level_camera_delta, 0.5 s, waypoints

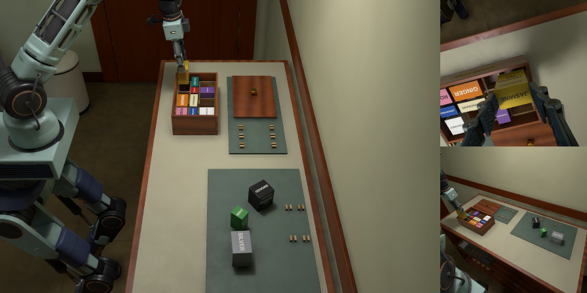R -134 912 1348, 13 99 0, -1 0 100, 54. Base. Camera 1077, 0 71 71, 100 -1 0

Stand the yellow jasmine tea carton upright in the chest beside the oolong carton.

R500530500500500500489 B500500500
